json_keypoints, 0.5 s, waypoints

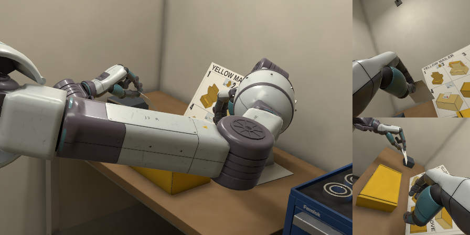R 858 -59 198, 4 12 -99, 28 95 13, 49, tips 22 23 153, 30 93 155, 6 93 154. L 801 301 211, 84 -2 -55, -55 -10 -83, 0, tips 21 -52 153, 25 -67 154, 9 -55 79. Base. Camera -324 -1127 873, 63 68 -38, 75 -65 7
{"right": {"points": [854.2, -73.6, 316.7, 848.5, -91.9, 193.2, 868.3, -25.9, 202.1], "thumb": [21.5, 23.1, 152.9], "index": [29.6, 92.9, 154.9], "middle": [5.6, 93.0, 154.0]}, "left": {"points": [700.6, 303.4, 276.9, 795.5, 299.8, 202.8, 806.4, 301.8, 219.5], "thumb": [21.5, -51.5, 152.6], "index": [25.1, -67.4, 154.4], "middle": [8.6, -55.3, 78.7]}, "base": [0.0, 0.0, 0.000]}

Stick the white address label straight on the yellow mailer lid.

{"right": {"points": [854.1, -73.6, 316.5, 848.5, -91.8, 193.0, 868.2, -25.8, 201.9], "thumb": [21.6, 22.9, 152.9], "middle": [5.6, 92.8, 154.0]}, "left": {"points": [665.9, 126.3, 253.4, 766.3, 114.1, 188.0, 775.9, 116.3, 205.4], "thumb": [21.8, -57.6, 150.7], "index": [26.4, -59.9, 151.6]}, "base": [0.1, 0.0, 0.000]}
